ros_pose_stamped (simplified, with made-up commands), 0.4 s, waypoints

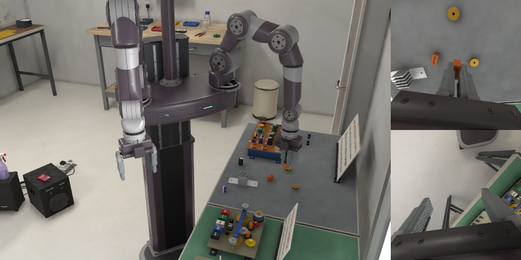R 321 -260 245, 0 0 -100, 0 100 0, 94. L 303 347 101, 1 0 -100, 86 51 1, 12. Base. Camera 1322 -489 938, -81 35 -47, 40 91 -1
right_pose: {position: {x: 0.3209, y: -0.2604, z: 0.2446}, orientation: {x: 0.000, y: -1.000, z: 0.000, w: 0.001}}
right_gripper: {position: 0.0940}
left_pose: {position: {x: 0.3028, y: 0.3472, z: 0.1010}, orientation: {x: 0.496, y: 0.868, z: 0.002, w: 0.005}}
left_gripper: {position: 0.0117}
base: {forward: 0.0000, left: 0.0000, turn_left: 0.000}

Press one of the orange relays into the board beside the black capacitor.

right_pose: {position: {x: 0.3206, y: -0.2603, z: 0.2447}, orientation: {x: 0.000, y: -1.000, z: 0.000, w: 0.001}}
left_pose: {position: {x: 0.1400, y: 0.3825, z: 0.0981}, orientation: {x: 0.403, y: 0.915, z: 0.002, w: -0.002}}
left_gripper: {position: 0.0003}
